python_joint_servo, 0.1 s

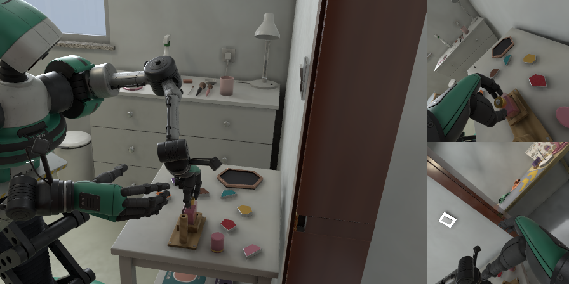R joints 37 20 -2 111 68 -59 62, 583 -93 301, 10 99 -8, 99 -10 -5, 96, tips 15 -12 123, 21 106 124, 4 106 125, -13 107 122, -28 104 102. L joints 116 22 -118 83 96 -106 160, 527 172 95, -1 0 -100, 27 -96 0, 30, tips 15 -24 124, 24 -69 125, 6 -70 126, -10 -40 66, -21 -39 59. Torso joints 195. Camera 1058 -648 708, -45 79 -41, 86 51 4
right.servo_j([0.643, 0.345, -0.039, 1.939, 1.188, -1.028, 1.079])
right.gripper.move(0.096)
right.move_thumb(0.015, -0.012, 0.123)
right.move_index(0.021, 0.106, 0.124)
right.move_middle(0.004, 0.106, 0.125)
right.move_ring(-0.013, 0.107, 0.122)
right.move_little(-0.028, 0.104, 0.102)
left.servo_j([2.024, 0.379, -2.055, 1.441, 1.675, -1.852, 2.798])
left.gripper.move(0.030)
left.move_thumb(0.015, -0.024, 0.124)
left.move_index(0.024, -0.069, 0.125)
left.move_middle(0.006, -0.070, 0.126)
left.move_ring(-0.010, -0.040, 0.066)
left.move_little(-0.021, -0.039, 0.059)
torso.move(0.195)

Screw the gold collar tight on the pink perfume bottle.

left.servo_j([2.023, 0.378, -2.054, 1.440, 1.675, -1.853, 2.799])
left.gripper.move(0.029)
left.move_thumb(0.015, -0.027, 0.124)
left.move_index(0.024, -0.067, 0.125)
left.move_middle(0.006, -0.067, 0.126)
left.move_little(-0.022, -0.039, 0.059)
